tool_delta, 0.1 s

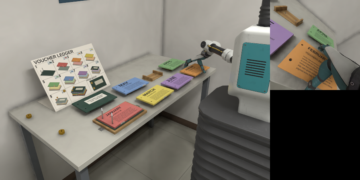R 421 626 1526, -4 100 -1, -73 -3 69, 96, tips 15 -33 110, 21 126 110, 4 127 111, -13 127 107, -30 122 87. Base. Camera 651, -1 45 89, 100 2 0

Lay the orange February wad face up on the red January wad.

R499500501500500500500t500500500i500500500m500500500r500500500l500500500 B500500500
